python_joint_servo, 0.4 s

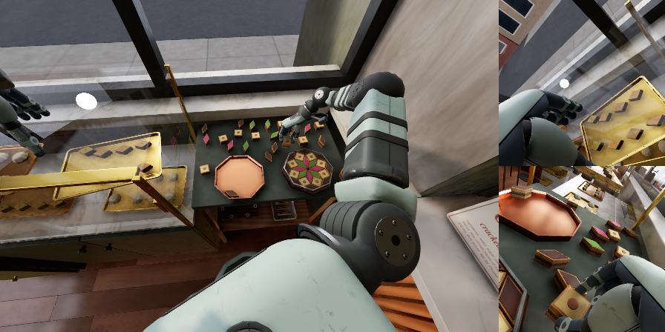R joints 111 48 -9 61 -54 -58 -51, 449 -411 42, -30 21 -93, 58 82 0, 18, tips 13 18 104, 13 61 106, 5 37 58, -9 34 51. L joints 163 30 54 105 66 -26 -19, 471 165 393, 0 0 -100, -100 0 0, 81, tips 13 10 103, 18 -89 104, 3 -89 105, -11 -90 102. Torso joints 837. Base. Head -30 58. Camera 114 -37 616, 46 -26 -85, -50 -87 0
right.servo_j([1.933, 0.843, -0.152, 1.072, -0.949, -1.013, -0.889])
right.gripper.move(0.018)
right.move_thumb(0.013, 0.018, 0.104)
right.move_index(0.013, 0.061, 0.106)
right.move_middle(0.005, 0.037, 0.058)
right.move_ring(-0.009, 0.034, 0.051)
left.servo_j([2.849, 0.518, 0.939, 1.829, 1.156, -0.450, -0.339])
left.gripper.move(0.081)
left.move_thumb(0.013, 0.010, 0.103)
left.move_index(0.018, -0.089, 0.104)
left.move_middle(0.003, -0.089, 0.105)
left.move_ring(-0.011, -0.090, 0.102)
torso.move(0.837)
base.move(0.000, 0.000, 0.000)
head.move(-0.522, 1.014)

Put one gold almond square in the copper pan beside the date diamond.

right.servo_j([2.194, 0.614, -0.462, 1.584, -0.929, -0.630, -0.941])
right.gripper.move(0.004)
right.move_thumb(0.013, 0.023, 0.104)
right.move_index(0.013, 0.055, 0.105)
right.move_middle(0.005, 0.037, 0.059)
